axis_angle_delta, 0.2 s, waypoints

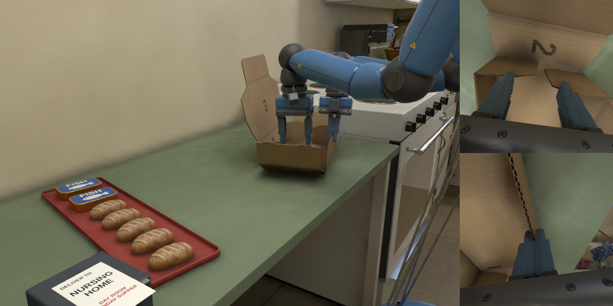R 390 -155 849, -1 26 -97, -100 -7 -1, 3. L 465 -6 875, -5 -4 -100, 100 7 -5, 60. Base. Camera 180 1041 1172, 40 -87 -30, -91 -42 -2

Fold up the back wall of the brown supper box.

right position: 0.2 0.0 -0.8; rotation: 0.05 0.79 -0.61 0.5; gripper: 0.0
left position: -0.6 0.0 -1.2; rotation: -0.11 0.99 0.00 5.5; gripper: 5.3
base: 0.0 0.0 0.0
